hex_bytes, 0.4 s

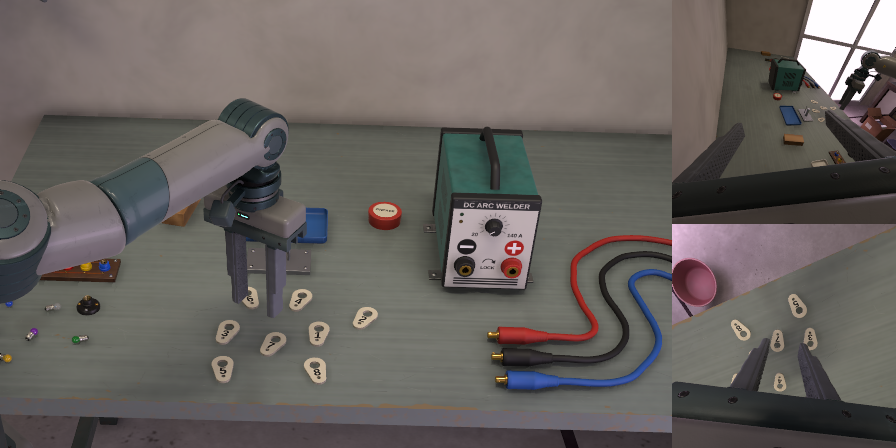R -78 872 1048, 1 100 0, -86 1 51, 45. L -425 651 1551, 87 37 -34, -21 -34 -92, 128. Camera 964, 2 58 81, 100 -3 0

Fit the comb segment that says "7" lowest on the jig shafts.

7EC7A79267DDA10714A51800801801800800800000
